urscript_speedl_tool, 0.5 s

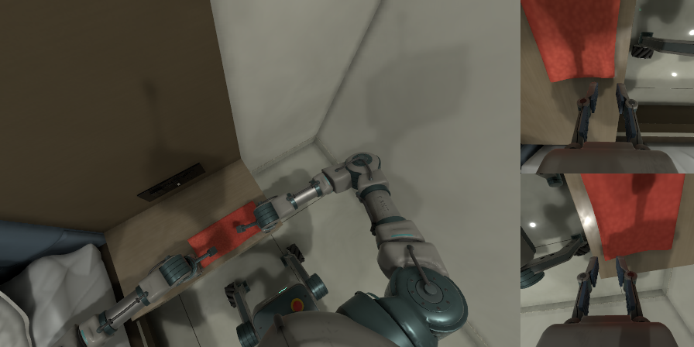R 21 852 101, -1 100 -2, -36 2 93, 30. L -233 848 -49, 0 100 0, 51 0 -86, 30. Base. Camera 1284, 0 93 36, 100 0 0

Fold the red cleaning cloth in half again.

speedl(in_tool([-0.003, 0.024, 0.000, 0.04, 0.04, 0.66]), a=5) # right
rq_move(176) # right
speedl(in_tool([-0.074, -0.012, -0.021, 0.00, 0.00, 0.00]), a=5) # left
rq_move(174) # left
set_base([0.000, 0.000, 0.000])
